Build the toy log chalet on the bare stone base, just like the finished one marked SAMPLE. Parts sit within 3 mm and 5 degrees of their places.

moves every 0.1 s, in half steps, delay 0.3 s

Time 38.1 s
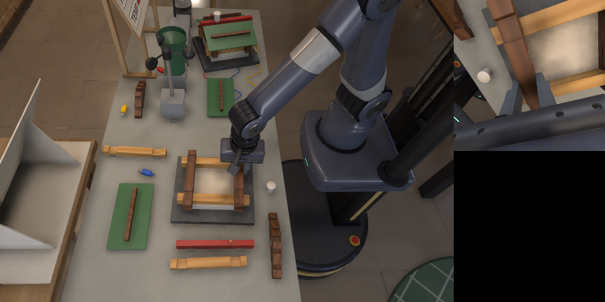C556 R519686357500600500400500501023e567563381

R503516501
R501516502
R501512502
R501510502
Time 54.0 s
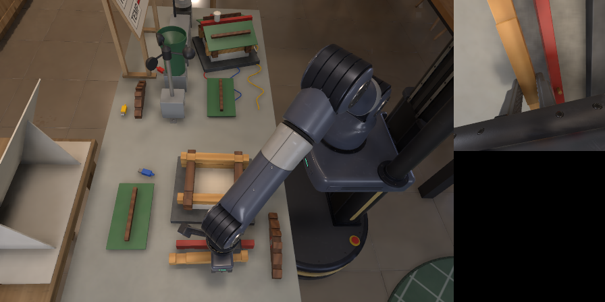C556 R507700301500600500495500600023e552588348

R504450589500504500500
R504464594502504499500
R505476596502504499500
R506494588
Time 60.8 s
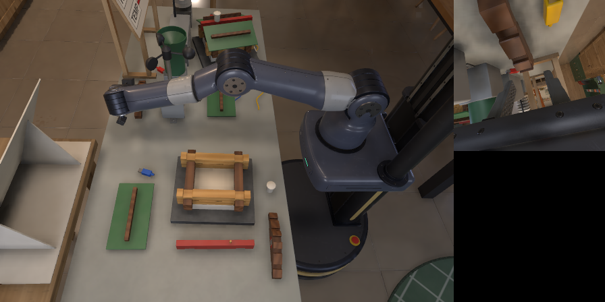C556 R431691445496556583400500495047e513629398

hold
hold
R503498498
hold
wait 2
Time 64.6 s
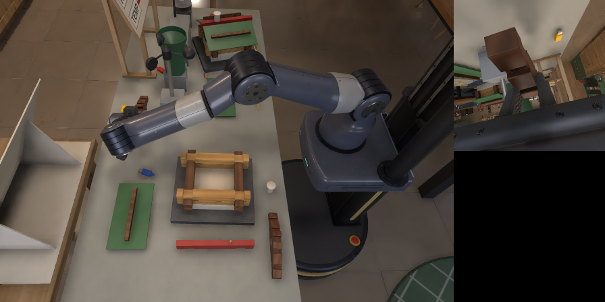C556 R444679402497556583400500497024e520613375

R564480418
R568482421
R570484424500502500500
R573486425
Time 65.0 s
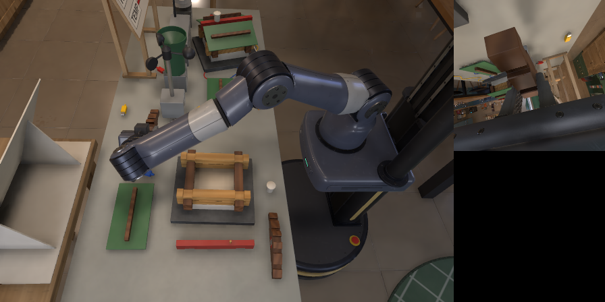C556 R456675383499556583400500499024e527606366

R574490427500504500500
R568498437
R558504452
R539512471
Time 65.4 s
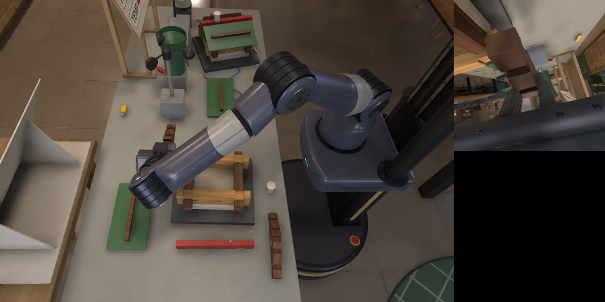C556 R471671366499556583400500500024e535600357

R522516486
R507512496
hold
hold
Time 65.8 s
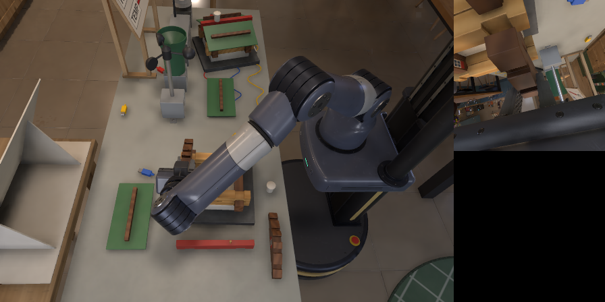C556 R483672355501555583400500501024e540598351

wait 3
R502496503
hold
R502498503
hold
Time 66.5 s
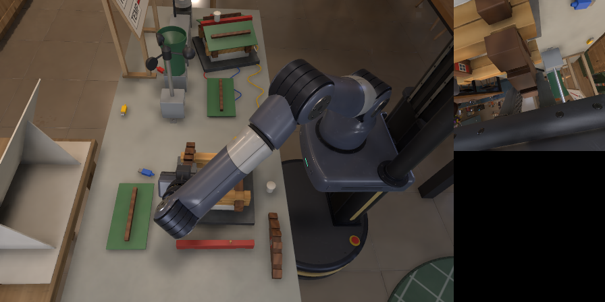C556 R484674354501556583400500501024e540598350

hold
R504506503497500499500
R504516503
R504520503
R504520503
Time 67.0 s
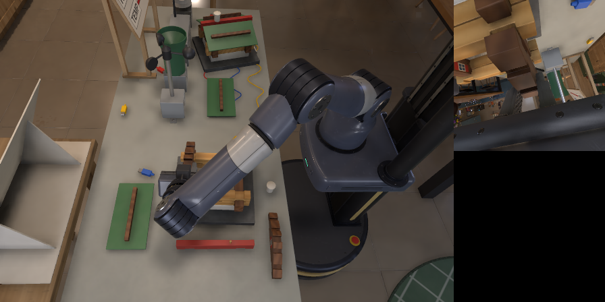C556 R484674354501556583400500501024e540598351

R501516502
R501512502
hold
hold
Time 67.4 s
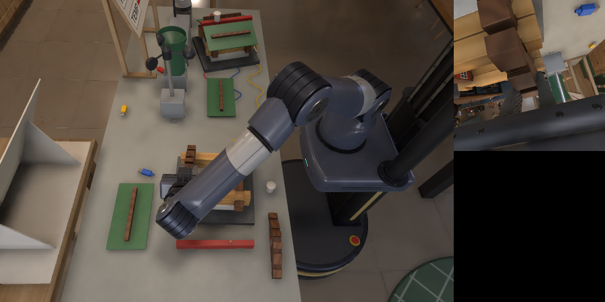C556 R484678355501556583400501501024e540600350

R503500501500500500514
hold
hold
hold
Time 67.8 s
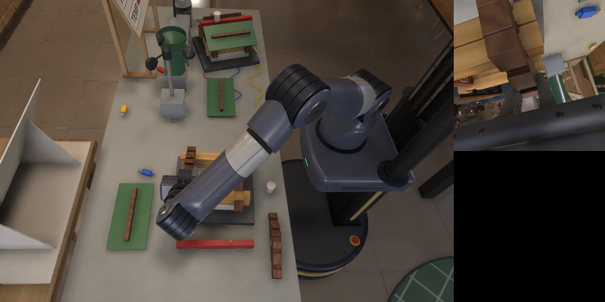C556 R484680355501556583400500501024e539601350

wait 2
R502480503
R501458502498500501510
R506444499496500500500
R517442490491500500500
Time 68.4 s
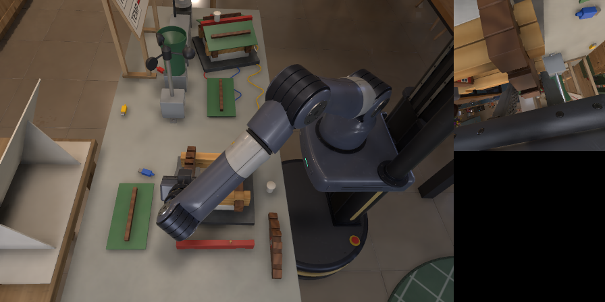C556 R484680354501556583400500501038e539601350

R548460471482500501500
R577482452472500500500
R586504445466500501500
R585516443462502501500
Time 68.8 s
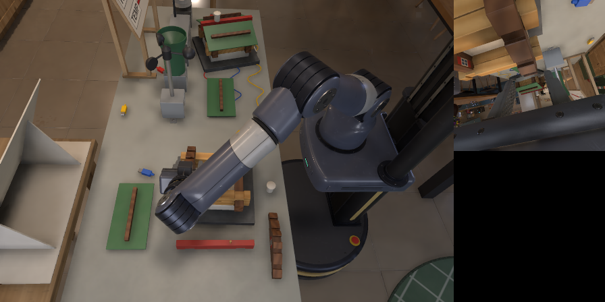C556 R486670354501559581400500501048e543594352

R582524445462502501500
R576528448463502500500
R573530450462502501500
R571530451461500499500
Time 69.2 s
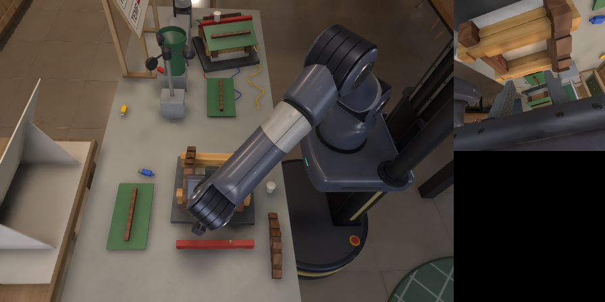C556 R503670342501576565400500501048e555581354

R573532450461500499500
R573534450462502501500
R575540446462502501500
R577542445462500501500
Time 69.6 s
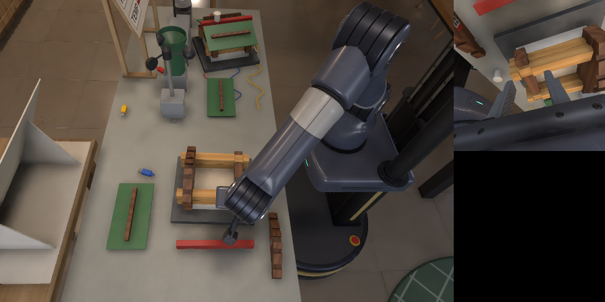C556 R519676331501591541400500501048e564573357

R571544451468500500500
R560542460475500500500
R540538473481500499500
R520528487488500500500
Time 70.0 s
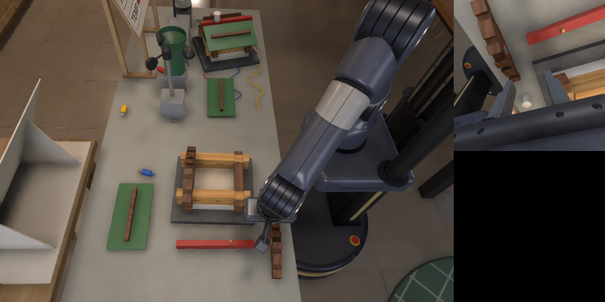C556 R535685319500599515400500502048e572568359

R509514495
R503504501497500499500
hold
hold
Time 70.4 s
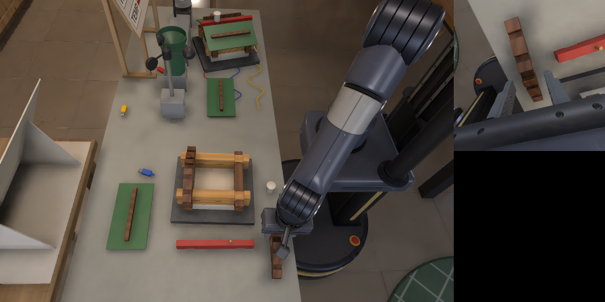C556 R544692313500600502400500502048e574569357

R503514501
R503532501500500500492
R503540501
R500536500
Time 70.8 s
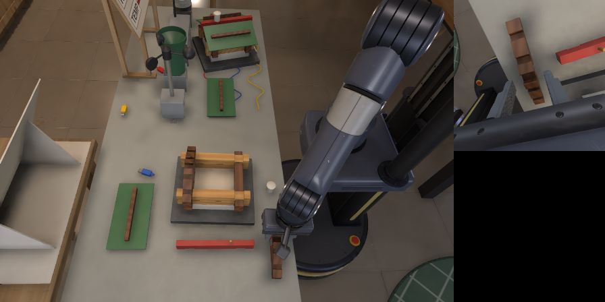C556 R545694313500600500400500502048e574569357

R501528502
R501518502
R501508502
hold
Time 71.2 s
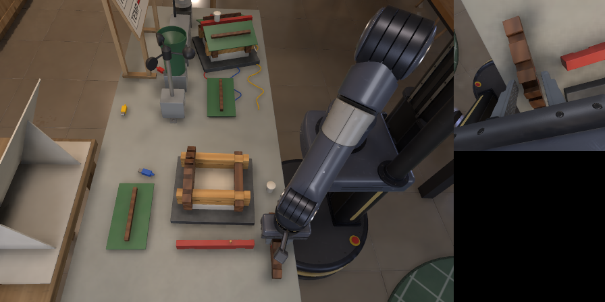C556 R545701312500600500400500502040e571573352

hold
R501498502500500500460
hold
hold
hold
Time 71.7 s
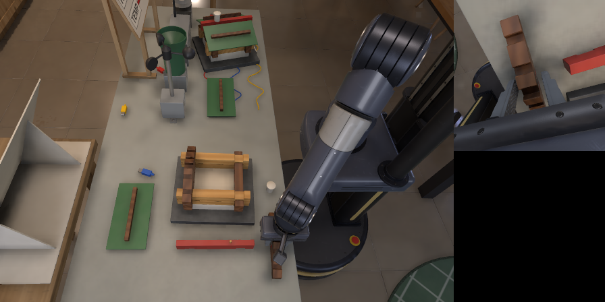C556 R545704313500600500400500502040e570574351

hold
hold
hold
hold
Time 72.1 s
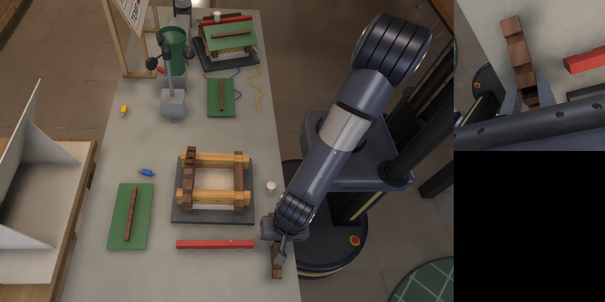C556 R545704313500600500400500502024e570574351

R499480503
R498458505
R489436518
R480424534
R471426551
R465432561
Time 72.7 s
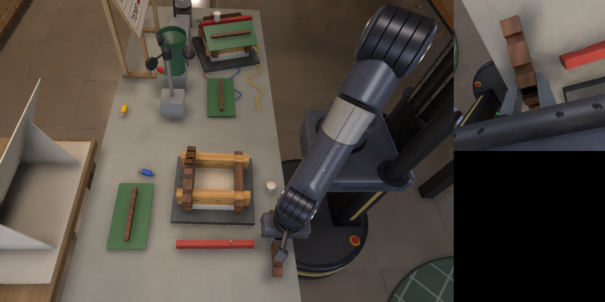C556 R545700313500600500400500502024e572572353

R460438568
R456444573
R455450576501498502500
R454456578
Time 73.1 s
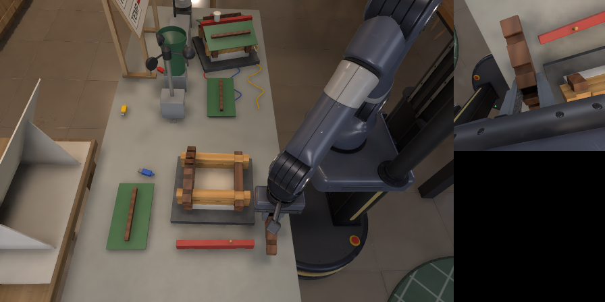C556 R539684322500600499400501502024e575564367

R454464581
R453476579
R458498567
R469518554
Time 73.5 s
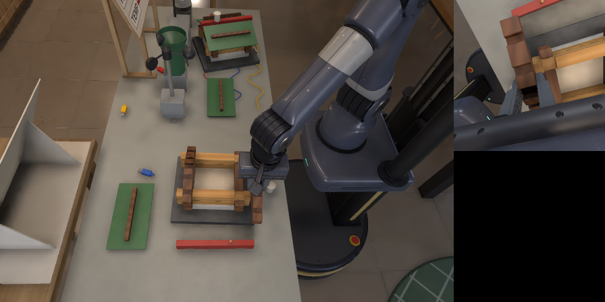C556 R529673338500600499400500501024e578559379

R484528529
R494524510
R499514503
hold
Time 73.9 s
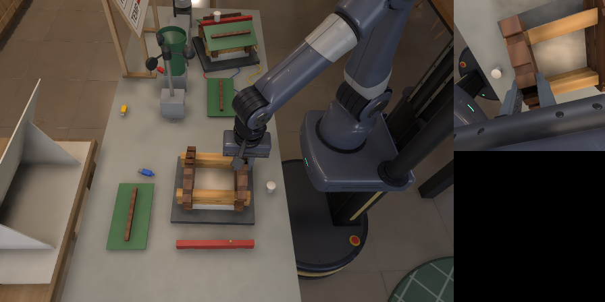C556 R520673354500600499400500501024e576559384

R501500502
hold
hold
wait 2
R500500500
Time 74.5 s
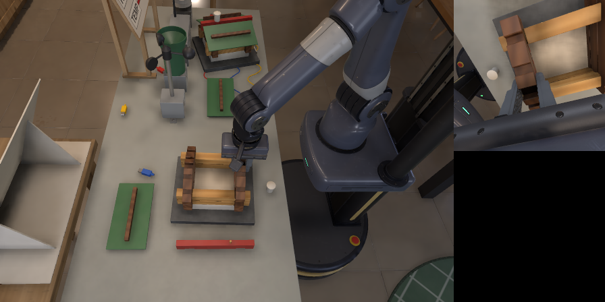C556 R519676354500600500400500501024e574560383

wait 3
R501506502
R501514502499498498500
R501518502
R501518502500500500500
R503516501
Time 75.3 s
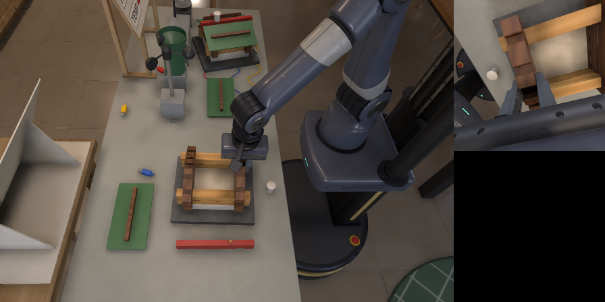C556 R519677354500600500400500501024e573560383

R501512502
R501506502
hold
hold
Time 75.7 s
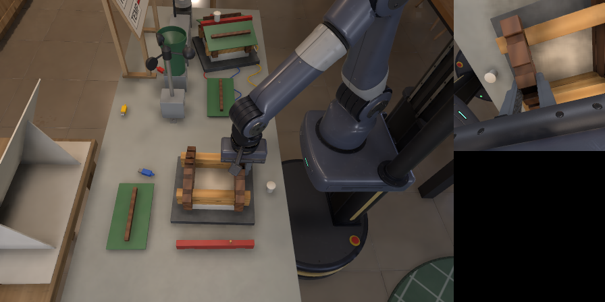C556 R519681354500600500400500501024e570561381

R501500502500500500514
hold
hold
hold
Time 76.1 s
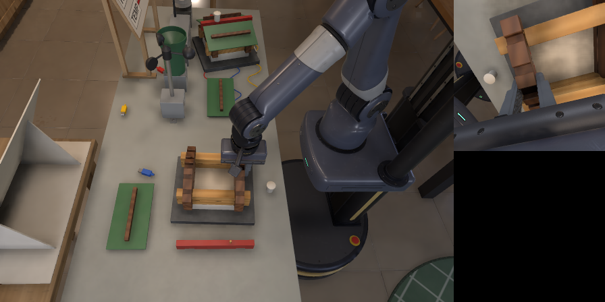C556 R519682354500600500400500501024e570562381

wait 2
R500480500
R500460500
R500448500500496500500
R498446497504490500503
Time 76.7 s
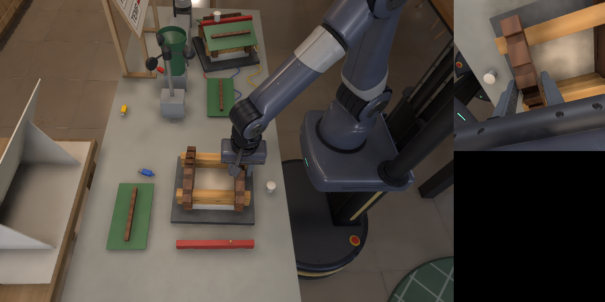C556 R519682354500600500400500501038e570562381

R488456484509480500500
R481470470512470500500
R477486463513466502500
R477498463514466504500
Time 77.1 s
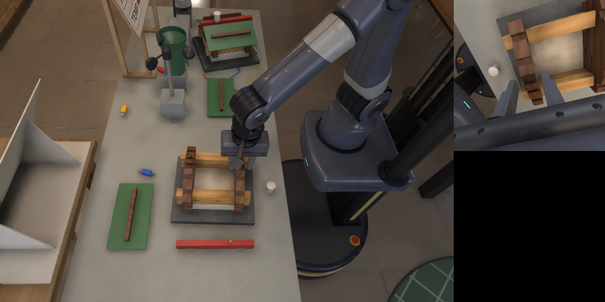C556 R519672353500600501400500497038e576559384

R478506464514466504500
R476508465512466505500
R478510469512466505500
R481510470512466505500
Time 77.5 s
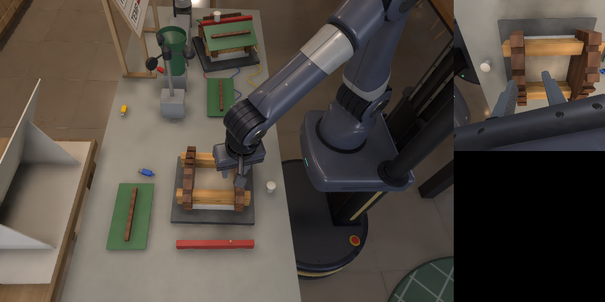C556 R514668345497599512404500471041e573561378

R481512470511466508500
R480512472509466509500
R480512472509466509500
R480514472510466510500
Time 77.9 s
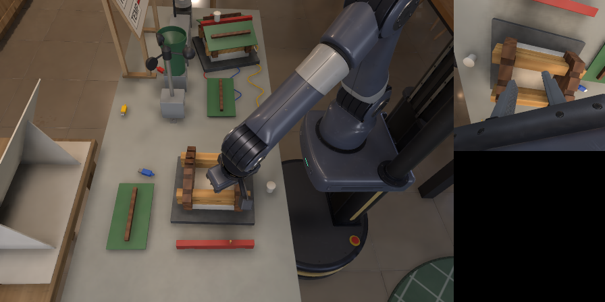C556 R509671338490598518414501450041e569565371

R482516471509466511500
R482516471508466509500
R480516472508466509500
R480516472507466512500
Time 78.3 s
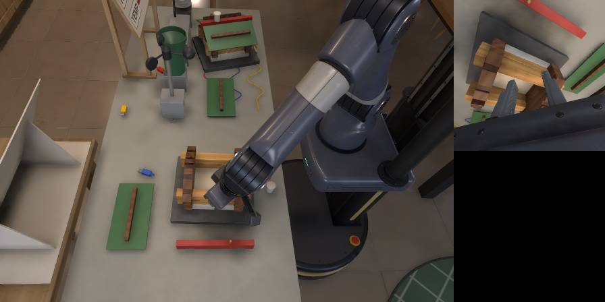C556 R504674331477595522432501427041e567568365

R481518470505464513500
R482520471505466513500
R481524470505466513500
R481526470503466514500
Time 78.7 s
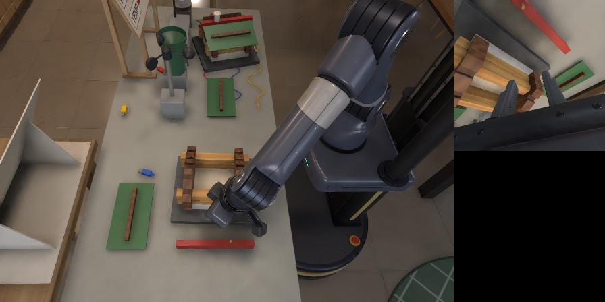C556 R500678324464591520452500412041e566571360

R481528470502466512500
R482532469502466512500
R485534474502468512500
R491534480500474512500
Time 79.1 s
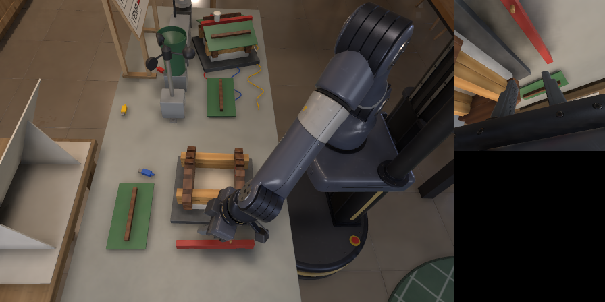C556 R496683318452587513473500404041e564574356

R495530487499482507500
R496520493498488505500
R499508498499494503500
R501502502
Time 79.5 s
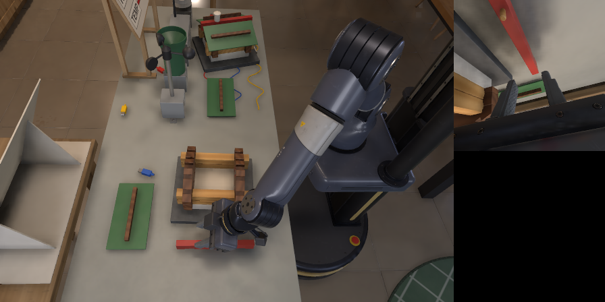C556 R492691312442582502498501400041e562578352

hold
hold
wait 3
R502498503
hold
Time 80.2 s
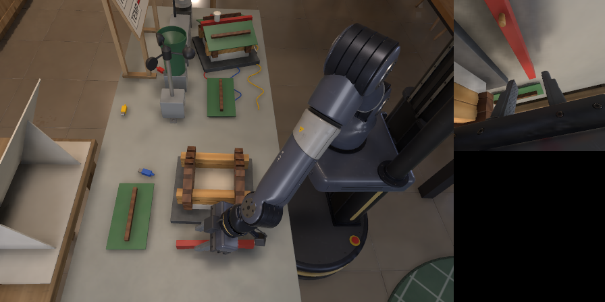C556 R492693311441581499502501400041e560579351

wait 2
R501514502
R501532502499500498491
R500540500
R500536500
R501528502
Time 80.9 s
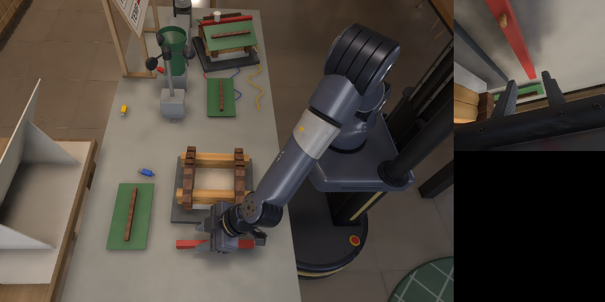C556 R492695311441581499502500400041e560580350

R501518502
hold
hold
hold
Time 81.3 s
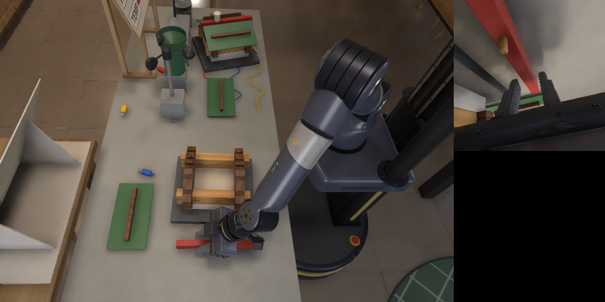C556 R492702311442581499502500400032e557585347

R501498502498500501468
hold
hold
hold
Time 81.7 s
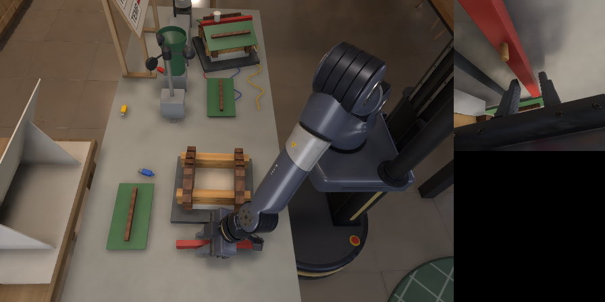C556 R492704311442581499502500400032e556585347

hold
hold
hold
hold
